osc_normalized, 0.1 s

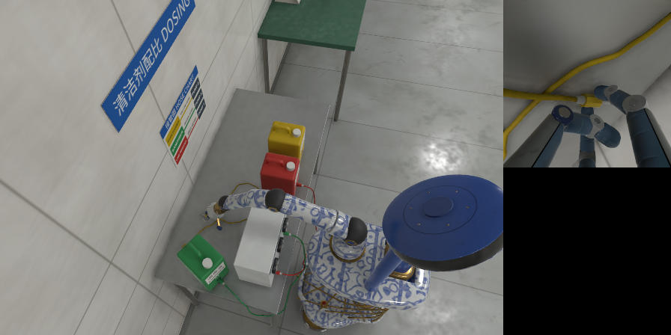R 767 -33 813, 50 1 -87, 87 1 50, 28, tips 0 28 103, 16 10 149, -17 10 149. Base. Camera 198 619 2559, 21 -49 -85, -96 -29 -8

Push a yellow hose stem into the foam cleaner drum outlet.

[0.000, 0.000, 0.000, 0.000, 0.000, 0.000, 0.87, 0.000, 0.000, 0.000, -0.016, -0.010, -0.006, 0.020, -0.009, -0.007, 0.000, 0.000, 0.000]
